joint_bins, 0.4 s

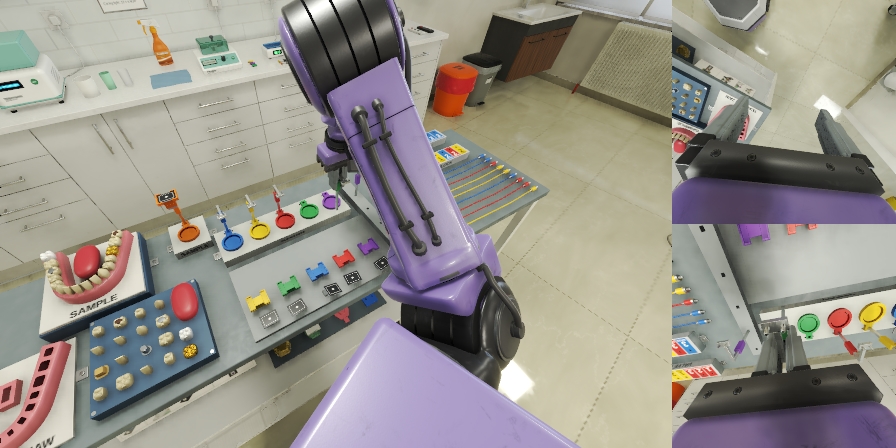R joints 143 4 -43 102 47 -54 -24, 443 -519 169, 10 -4 -99, 38 92 0, 12. L joints 161 -17 -50 107 52 -89 -29, 379 448 343, 0 0 -100, 0 100 0, 94. Torso joints 826. Base. Head -53 48. Camera 97 -63 650, 40 -53 -75, -80 -61 0

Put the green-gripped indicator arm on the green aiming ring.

90 138 142 51 130 91 179 0 128 128 128 128 128 128 128 255 128 128 128 128 128 128
